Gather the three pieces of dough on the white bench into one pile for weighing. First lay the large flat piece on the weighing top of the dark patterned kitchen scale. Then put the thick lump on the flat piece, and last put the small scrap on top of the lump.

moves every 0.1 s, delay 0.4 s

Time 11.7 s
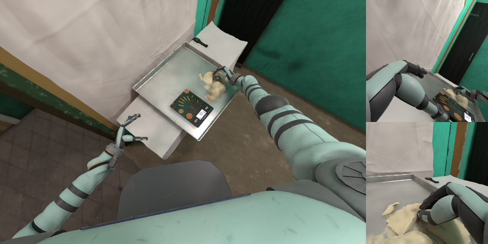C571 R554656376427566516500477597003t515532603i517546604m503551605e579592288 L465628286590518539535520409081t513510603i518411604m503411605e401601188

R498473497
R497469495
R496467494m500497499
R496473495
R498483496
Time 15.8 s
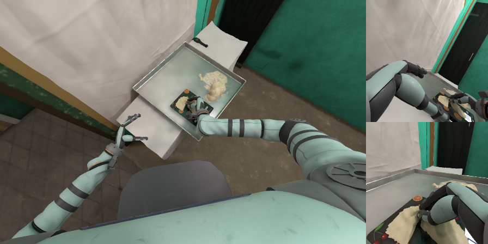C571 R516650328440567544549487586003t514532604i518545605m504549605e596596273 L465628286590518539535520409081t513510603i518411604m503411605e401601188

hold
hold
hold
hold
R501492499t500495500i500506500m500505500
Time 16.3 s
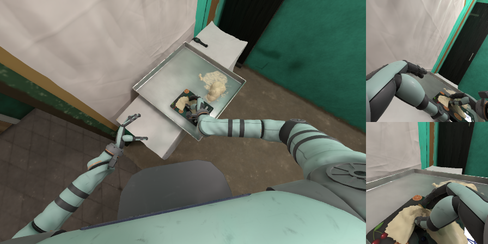C571 R516650328440567544549487586029t512518604i518560605m504560605e597596273 L465628286590518539535520409081t513510603i518411604m503411605e401601188

R502483498t500490500i500511500m500511500e506492505
R503475498t500485500i500516500m500516500e509488507
R504471499501501500500t500482500i500517500m500517500e509488506
R511475503501508499500t500482499i500516500m500517500
R518482508502516498500
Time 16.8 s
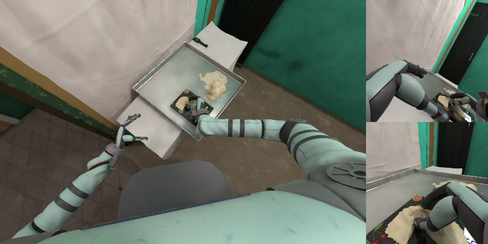C571 R516649328440567544550487586032t513517604i518561605m504562605e597596273 L465628286590518539535520409081t513510603i518411604m503411605e401601188

R523490512503522497500i500505499
R525496515503526497500
R525499515502527498500
R524499514501527500500
R521499512500527502500e481507506
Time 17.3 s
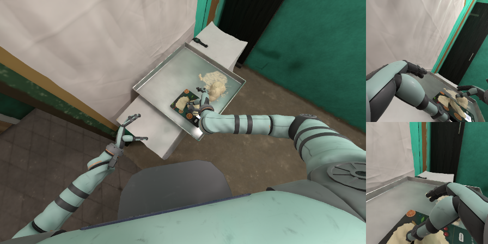C571 R521637330447567552559485579081t512493604i518586605m504586606e600592276 L465628286590518539535520409081t513510603i518411604m503411605e401601188

R519499511499527505500e480505509
R518499511498527506500e481504509
R517500510498526506500e480502509
R516501510498526506500e480500510
R517503511498526506500e481499510
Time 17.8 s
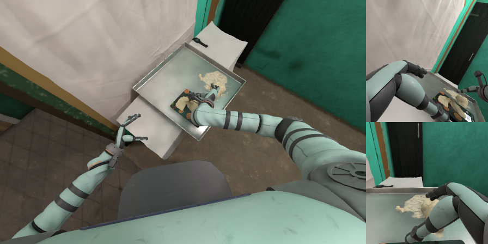C571 R536637339479566572589483542081t512491604i518584606m504587606e592597276 L465628286590518539535520409081t513510603i518411604m503411605e401601188

R521509513499521504500e485501506
R524513514499515502500
R520513512500510501500
R514510507500506501500
R507505503
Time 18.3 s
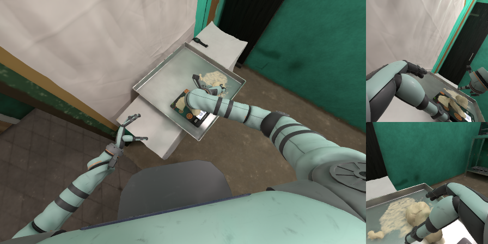C571 R546638345508568573600495494081t512491604i518584606m504587606e582598281 L465628286590518539535520409081t513510603i518411604m503411605e401601188

R502500500
hold
hold
R500508499
R500517498t500506501i500501500m500498500
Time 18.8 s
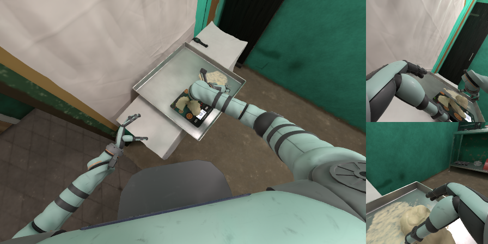C571 R555645350519569570597498476081t512491604i518584606m504587606e578599280 L465628286590518539535520409081t513510603i518411604m503411605e401601188

R499519497t500507501i500499500m500496500
R499517497m500496500
R500514498i500498499m500496500
R500510498t500504500i500495499m500494500
R500505499t500509500i500490500m500489500
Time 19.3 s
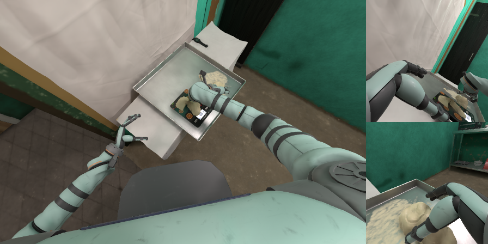C571 R555649350518569570597498477081t513492604i518584606m504587606e577601279 L465628286590518539535520409081t513510603i518411604m503411605e401601188

R500501500500499500500t500511500i499488500m500488500
Rt500511500i499487500m500488500
Rt500511500i499488500m499488500
R500499499500500499500t500511500i500499500m499488500
Rt500498500i500502500m499488500
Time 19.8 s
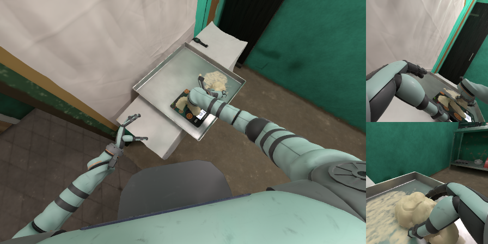C571 R555656350519569570597497477066t513501605i518579605m504579605e573603277 L465628286590518539535520409081t513510603i518411604m503411605e401601188

R500500500500499500500t500502500i500497500m500499499
Rt500508499i499491500m500498498
Rt501516498i499487499m500496498
R500499500500499500500t501516498i499488499
Rt501515498i500488499m500493499
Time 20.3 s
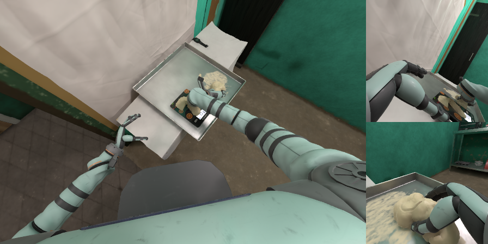C571 R555656350519569570597496477052t513507605i518574605m504569606e573603277 L465628286590518539535520409081t513510603i518411604m503411605e401601188

R500499499500499500500t500513498i500489499m500492499
R500499499499499499500t500512498i500489499
Rt500512498i499489498m499493499
R500499499500499499500t501512498m499493499
Rt501512498i499490498m500493499
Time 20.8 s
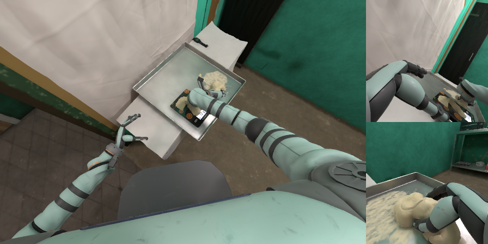C571 R555656350519569570598495479039t513515604i518566605m504567605e573604277 L465628286590518539535520409081t513510603i518411604m503411605e401601188

R500499499500498499500
Rt501512498i500490499m500493499
R501498500499499499500
R501498500499498499500m500494499
R500499500500498498500t500512497i500490498m500493499
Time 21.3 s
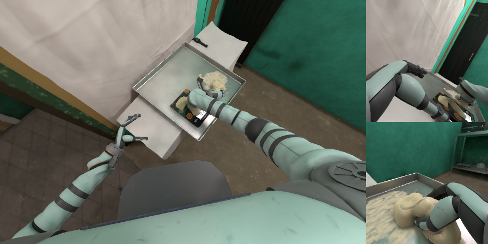C571 R555656350519569570598493480032t513519604i517563605m504564605e573603277 L465628286590518539535520409081t513510603i518411604m503411605e401601188

R500499499500498498500t500507499i500493499m500495500
R500499499499498498500t500509498i500492498m500495499e501498503
R500499500499497498500t500511498i500491498m500494499
Rt500513497i500490498m500493498
R500499499500499499500
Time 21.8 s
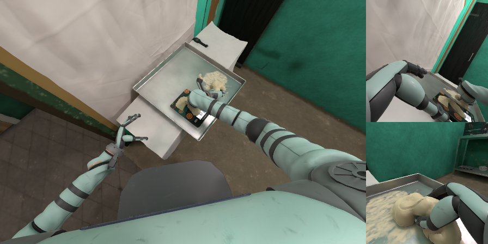C571 R554656350519569570598490483026t513521604i518559605m504560605e573604277 L465628286590518539535520409081t513510603i518411604m503411605e401601188

Ri499491498
Rt501512497i499491498m500494499
hold
Ri500491498
R501497500i500491498m500494498
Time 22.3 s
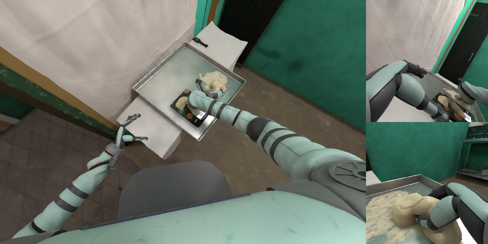C571 R554656350519569570598487487022t513523604i518557605m504558605e574603277 L465628286590518539535520409081t513510603i518411604m503411605e401601188

R501492500t500512497i500491498
R500486499t500509498i500492498
R500482499t501508498i500494498m500495499
R500479499t501504499i500497499m500497499
R500474499t502506499i499496499m500496499
R501471499t502508499i499494499e511489510
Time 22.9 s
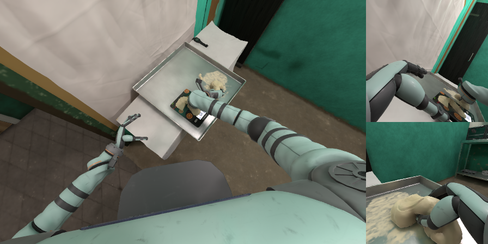C571 R555654349519569570598487487018t512525604i518555605m504556605e574603277 L465628286590518539535520409081t513510603i518411604m503411605e401601188

R500476500t502510498m500495499
R500484500t502512497i500492498m500494499
R500491499t502513496i500491497m500494498
Rt502514496i500490497m500493498
hold
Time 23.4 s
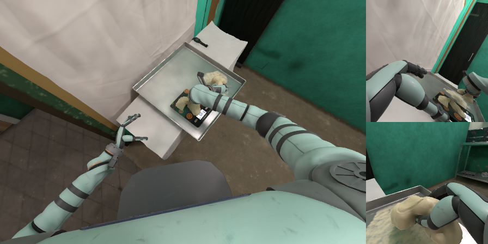C571 R554642349518569570598487487019t512523604i517555605m504556605e580599280 L465628286590518539535520409081t513510603i518411604m503411605e401601188

hold
R494496495500494500500
R487494491500487501500t502511497
R481493488500481501500t502510497i500494498m500496498
R476493484500476501500t502508498i500495499m500496499
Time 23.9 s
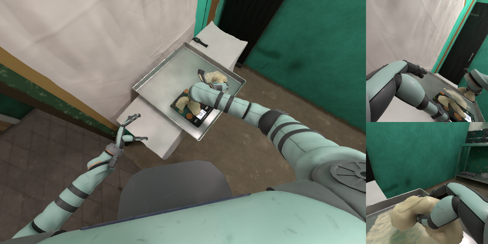C571 R554640349519569570598487487014t512526604i518552605m504554605e582597282 L465628286590518539535520409081t513510603i518411604m503411605e401601188

R474492483500473501500t502506499i500496499m500497499e519499489
R473493483500472501500t502505499i500497499e519497491
R473494484500472501500t502504499e517497491
R473496484500473501500t502504499i500497499m500497499e516496493
R473497484500473501500t501503500i499498500m500498499e515494495
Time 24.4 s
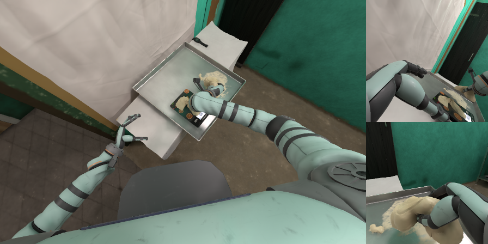C571 R542637343491570571596488524015t511526604i518553605m504554606e590598276 L465628286590518539535520409081t513510603i518411604m503411605e401601188

R473498484500472501500t501503500e514492497
R472498484500472502500e513491500
R474500485499474502500
R481508489499480501500
R488515494500488501500t501503499
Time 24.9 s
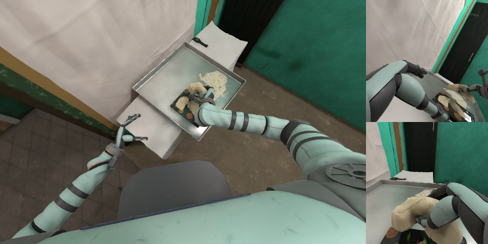C571 R528636335459570559575489565018t512523604i518554605m504554606e597596273 L465628286590518539535520409081t513510603i518411604m503411605e401601188

R495518497500494500500i500498499
R499516498500498500500
R501514499
R501511500t502505499i500497499m500497499
R500506499t502510498i500494499m500496499
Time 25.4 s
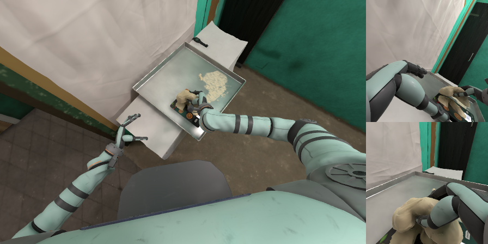C571 R516641328440569539547491588019t511523605i517554606m504554606e601594272 L465628286590518539535520409081t513510603i518411604m503411605e401601188

Rt502512497i500493498m500495498
Rt501512497i500492498
Rt501509498i500494498m500496499
Rt501507499i500496499m500497499
Rt501500500i500502500m500503500
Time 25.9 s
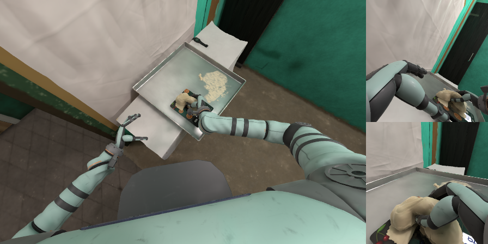C571 R516647328439569539546491588017t513524604i517553605m504553605e599596271 L465628286590518539535520409081t513510603i518411604m503411605e401601188

Rt500487501i500515501m500515501
Rt500479500i500522500m500519500
R500499500t500478500i500519500m500519500
Rt500486499i500511499m500511499
Rt500495499
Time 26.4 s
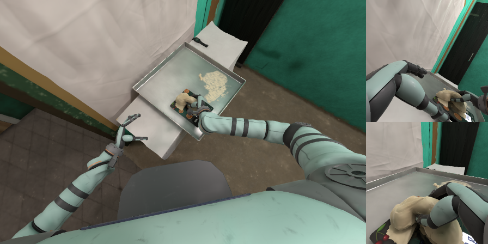C571 R516647328439569539546491588019t513523604i518555606m504556605e599596271 L465628286590518539535520409081t513510603i518411604m503411605e401601188

Rt500499500
R501498499t500498500i500503500m500503500
R501492499t500492500i500508500m500508500
R502486498t500489499i500509500m500512500
R502483498i500508499
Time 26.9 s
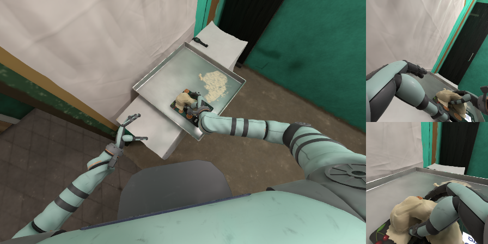C571 R516648328439569539546491588062t513502604i518576605m503576605e599596271 L465628286590518539535520409081t513510603i518411604m503411605e401601188

R502482498
R503477498
R503473497
R503478498
R502486498
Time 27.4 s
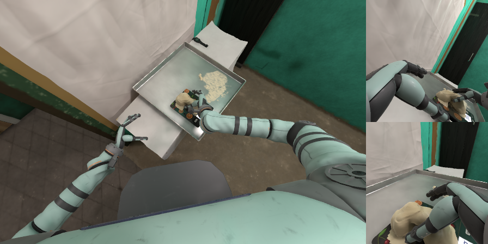C571 R517641328439569539547491588081t513491604i518587605m503588605e601594272 L465628286590518539535520409081t513510603i518411604m503411605e401601188

R501492499
hold
hold
R500499499
hold
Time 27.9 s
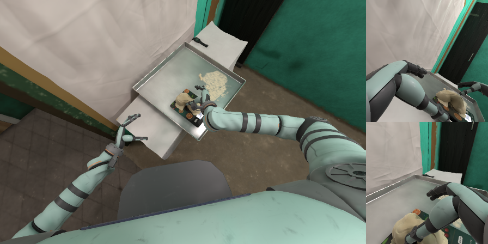C571 R518632327439569539547491588081t513490603i518588604m503589605e605590273 L465628286590518539535520409081t513510603i518411604m503411605e401601188

Ri499501500m500494500
Ri497501500m500473495
Rt500499500i496501500m501454477
Ri496500500m502458464
Rm503476467
hold
Rm500498493
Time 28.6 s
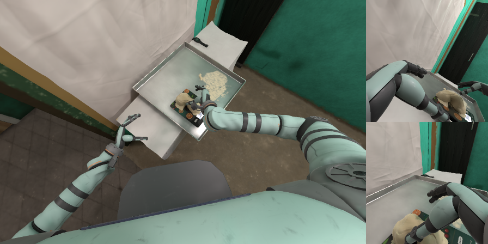C571 R518632327439569539546491588077t513490603i516589604m503571603e605590273 L465628286590518539535520409081t513510603i518411604m503411605e401601188

Rm500499495
R501499501t500503501i500493502m500500496
R503500510501501500500t500508501i500488496
R507501520502502500500t500510498i500485491
R511502532502503500500t500512492i500488486
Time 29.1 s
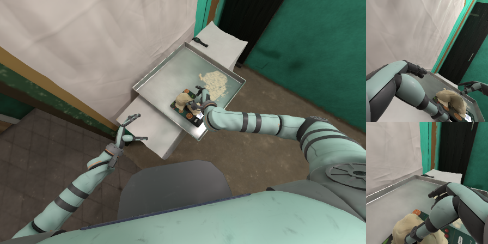C571 R518632327439569539546491588061t513489603i513589604m505536566e605590273 L465628286590518539535520409081t513510603i518411604m503411605e401601188

R514503542502505500500t500512487i500491490
R515504546501508502500t500510488i500491495
R515503546498510504500t500511493i500497499
R515506545495513506500t501509497i501495500
R515509544494515507500t500502499i501496499
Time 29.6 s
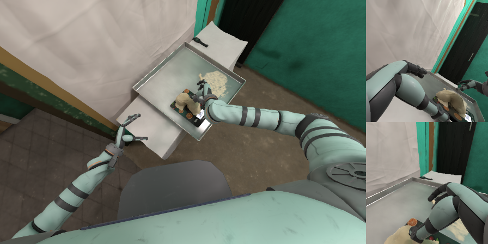C571 R522634338441568543549489586038t513503600i513570594m505537562e604589275 L465628286590518539535520409081t513510603i518411604m503411605e401601188

R513516538496512505500i500498500
R510524530498508502500t500502500i500499500
R508529522499505501500
R506530516t500502500
R504524511500501500500t500501499i500496499m500500499
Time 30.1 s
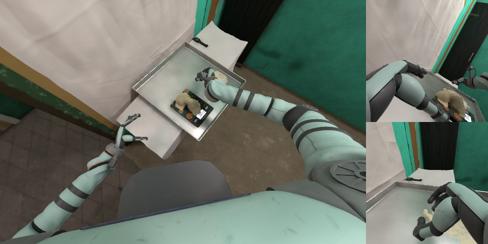C571 R530638364444566551567500574022t513515590i514561591m505537562e597589282 L465628286590518539535520409081t513510603i518411604m503411605e401601188

R503515507500501500500t501501500i500500501m499500500
R501506502i500501500m500500501
R500501499m500500501
hold
hold
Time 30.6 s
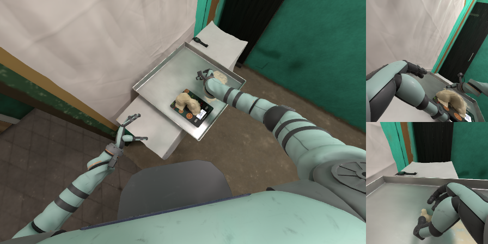C571 R533653374446566553572502570019t513517590i514559591m505537562e585594284 L465628286590518539535520409081t513510603i518411604m503411605e401601188

R499503500
R498509501
R497509500
R498507499
R499505499
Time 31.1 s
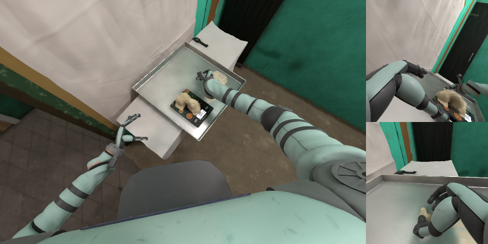C571 R533655375447566553572502569019t514518591i514561591m505537563e583595284 L465628286590518539535520409081t513510603i518411604m503411605e401601188

R501503499
R501501499
hold
Rm500500499
hold
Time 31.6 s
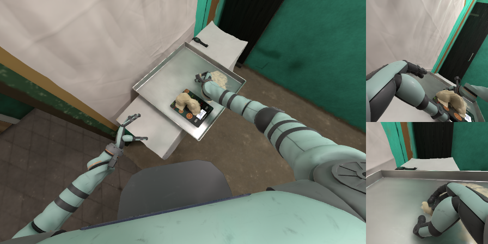C571 R532660375447566553572502569019t514518591i514561591m505537563e578597283 L465628286590518539535520409081t513510603i518411604m503411605e401601188

Rt500503500i500498501
Rt500505500i500496501
Ri500496501
Ri500495500
Rt500502500i500495500
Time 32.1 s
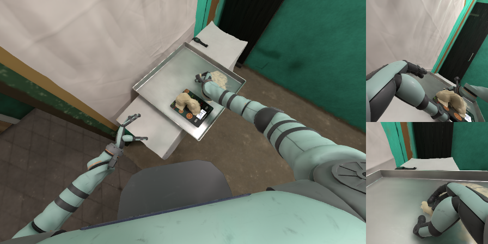C571 R532660375447566553572502569019t514518591i514561591m505537562e578597283 L465628286590518539535520409081t513510603i518411604m503411605e401601188

Ri500495500
Rt500502500i500495500m500500501
Rt500503500i500495500
Rt500503500i500495500
Rt500503500i500495501
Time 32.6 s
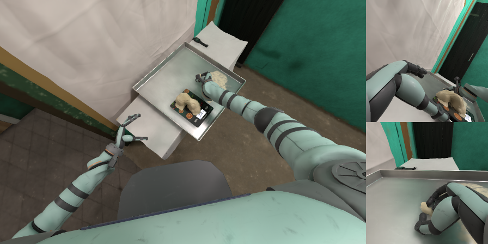C571 R533660375447566553572502569010t514523591i515555591m505537562e578597283 L465628286590518539535520409081t513510603i518411604m503411605e401601188

Rt500503500i500495501
Rt500503500i500495500
Rt500504500i501495499
Rt500504500i501495499
Rt500504500i501495499
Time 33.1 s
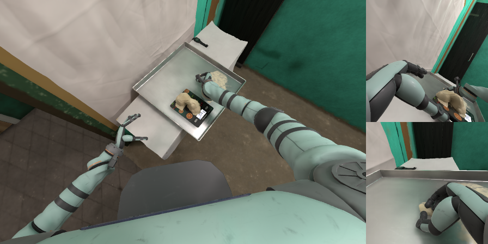C571 R533660375447566553572502569002t514527591i515547592m505536562e578597284 L465628286590518539535520409081t513510603i518411604m503411605e401601188

Rt500505500i501495499
Rt500505499
Rt500502498i500498498
Rt500505497i500495496m500500498
Rm500500497
R500498499
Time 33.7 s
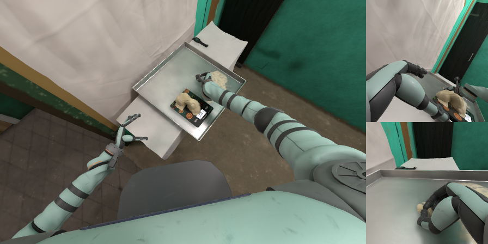C571 R532660375447566553572502569000t515530592i516542592m505536563e578597283 L465628286590518539535520409081t513510603i518411604m503411605e401601188

R500494499m500500497
R500489499
R500486499t500504498i501496498m500500497
R499484498e509492504
R498479495
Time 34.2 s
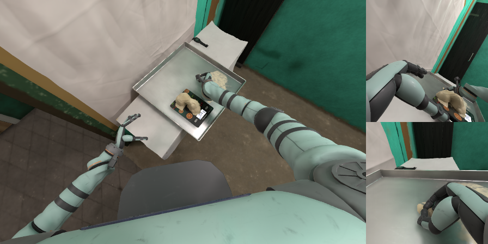C571 R532660375447566553572502569000t515531591i516542592m505537560e578597283 L465628286590518539535520409081t513510603i518411604m503411605e401601188

R498475493
R498479494
R498486496
R499492497
hold
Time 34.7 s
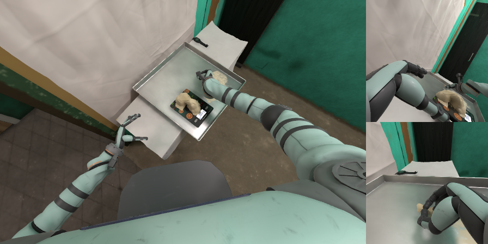C571 R532652374447566553572502569000t515531591i516542592m505537557e584594285 L465628286590518539535520409081t513510603i518411604m503411605e401601188

hold
hold
hold
hold
hold
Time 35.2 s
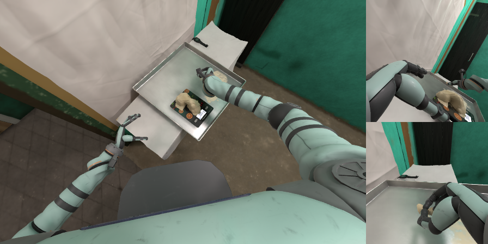C571 R531646372447566553572502569000t515531591i517542592m505537557e587592285 L465628286590518539535520409081t513510603i518411604m503411605e401601188

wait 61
R496494491501498499500
R490488482502495498500
R485483473504491497500
R482480466505489496500
R479481461505489496500
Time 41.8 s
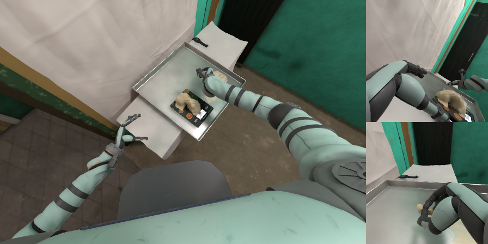C571 R531646372447566553572502570000t515531591i517542592m505537557e588591284 L465628286590518539535520409081t513510603i518411604m503411605e401601188

R478483460504489497500
R478488460500493500500t500505498i500495497
R478493460496498503500m500500499
R478497460495500504500i501495497m500501498
R480501462495500504500
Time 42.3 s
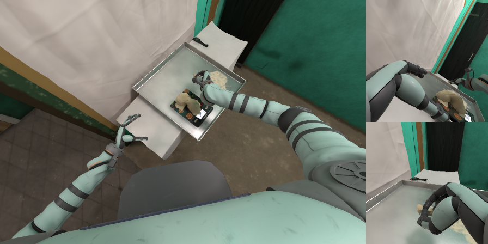C571 R521637355442566548559492581000t515531591i517542592m505537557e596591280 L465628286590518539535520409081t513510603i518411604m503411605e401601188

R485508472496500503500
R491514483497500502500t500504498i501496497e493508495
R496515492i501496498m500499501
R499512498
R500508499m500499502
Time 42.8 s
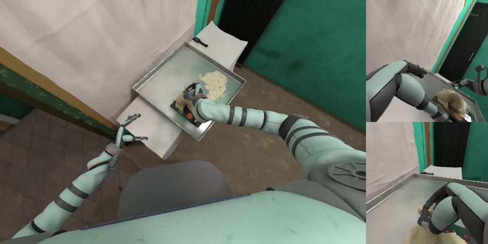C571 R510636334437566542556500583000t515531591i516542592m505538555e594596275 L465628286590518539535520409081t513510603i518411604m503411605e401601188

R500506499
hold
R501501500
hold
hold
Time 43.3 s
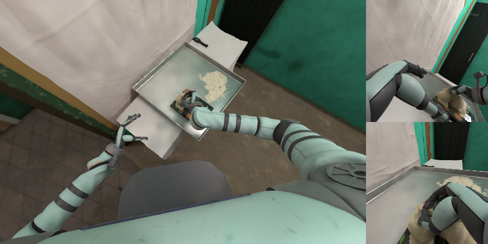C571 R508643331437566541556503583000t515531591i517542592m505537556e592598274 L465628286590518539535520409081t513510603i518411604m503411605e401601188

R500499499i500496497
Rm500501500
Rt500505498
Rt500501499i500500499m500500501
Rt500495500i499509500m500501503
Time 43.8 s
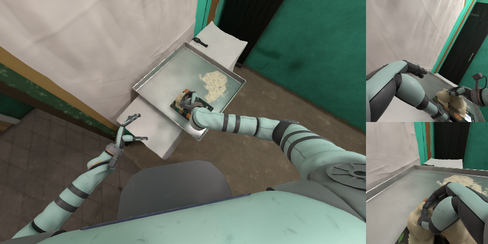C571 R508644331437566540556503583000t515531591i517542592m505536556e592599274 L465628286590518539535520409081t513510603i518411604m503411605e401601188

Rt499491500i498514500m500500506
Rt499490501i498514500
Ri499508500m500499504
Rt500497500m500500504
hold
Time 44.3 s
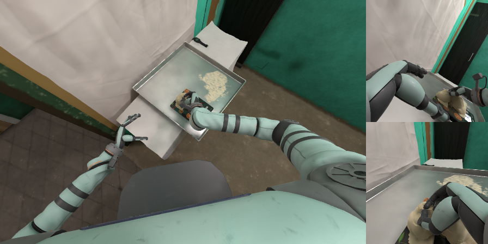C571 R508644331437566540556503583004t514527591i515550592m505537558e592599274 L465628286590518539535520409081t513510603i518411604m503411605e401601188

R500498500t500498499i500503500
R501494499t499492500i499508500
R503488498t500497500i500502500m499500501
R504482497t499494500i499505500
R506477496501499500500t500498500i500502500m500500499
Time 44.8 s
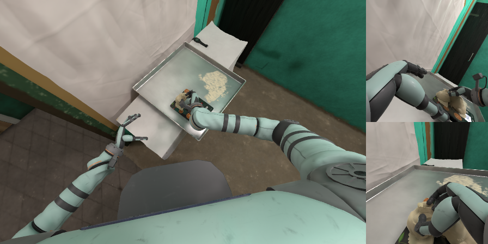C571 R508644331437566540556503583014t514520591i514558592m505537563e592599274 L465628286590518539535520409081t513510603i518411604m503411605e401601188

R512469491502498499500t499493501i499508501
R518463486503497498500t499489506i499512507
R523463482505495497500t500487511i500515513m500500499
R524465481506494497500t500484511i500514511
R518474485504496498500t501485506i501510505
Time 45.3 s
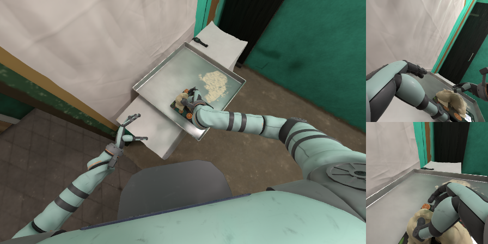C571 R512633328437566540555501584026t513513591i513566592m505537563e598594274 L465628286590518539535520409081t513510603i518411604m503411605e401601188

R511484490503498498500t501491502i501507500
R505492495t500496500i500504499
R502497499500499500500t500498499
Rt499499500
R500498499
